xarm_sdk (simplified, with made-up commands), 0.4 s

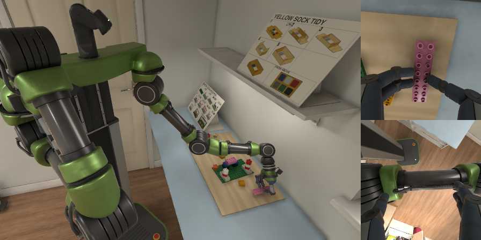R 248 -232 1394, 0 0 -100, 100 0 0, 126, tips 0 -75 146, 12 74 147, -12 74 147. L 635 508 818, 0 0 -100, 82 -57 0, 21, tips 0 19 129, 12 -19 130, -12 -19 130. Base. Camera 726 -324 1699, -54 65 -54, 76 65 2
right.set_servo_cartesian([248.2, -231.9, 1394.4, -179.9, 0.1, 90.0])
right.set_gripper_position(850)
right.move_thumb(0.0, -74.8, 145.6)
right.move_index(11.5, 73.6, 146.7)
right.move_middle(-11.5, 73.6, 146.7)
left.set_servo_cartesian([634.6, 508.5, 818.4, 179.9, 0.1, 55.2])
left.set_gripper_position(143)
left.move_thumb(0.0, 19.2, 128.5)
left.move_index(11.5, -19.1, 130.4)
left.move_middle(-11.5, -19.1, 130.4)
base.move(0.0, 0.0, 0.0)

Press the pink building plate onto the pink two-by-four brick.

right.set_servo_cartesian([247.7, -232.1, 1394.4, -179.9, 0.0, 90.0])
left.set_servo_cartesian([545.2, 530.9, 884.0, 179.4, -0.2, 57.8])
left.set_gripper_position(43)
left.move_thumb(0.0, 15.1, 126.1)
left.move_index(11.5, -15.5, 129.1)
left.move_middle(-11.5, -15.4, 129.1)
